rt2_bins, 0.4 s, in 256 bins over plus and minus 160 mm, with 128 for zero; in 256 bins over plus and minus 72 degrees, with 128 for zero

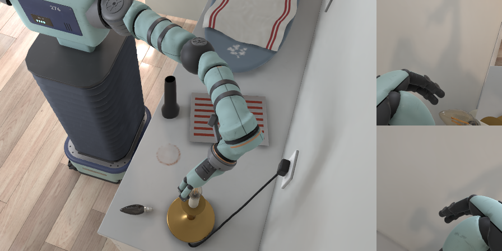R 370 -114 462, 29 96 -3, 94 -29 -19, 81, tips 13 -10 103, 18 89 104, 3 90 105. L 488 589 331, 0 0 -100, -83 56 0, 54, tips 13 -6 105, 20 -73 105, 5 -73 105. Camera 766 620 1145, -46 -10 -88, -29 96 4

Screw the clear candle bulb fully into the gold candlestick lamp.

0 128 128 128 128 128 128 0 128 128 128 128 128 128 128 128 128 108 112 155 132 117 144 82 128 128 128 128 128 128 128 128 128
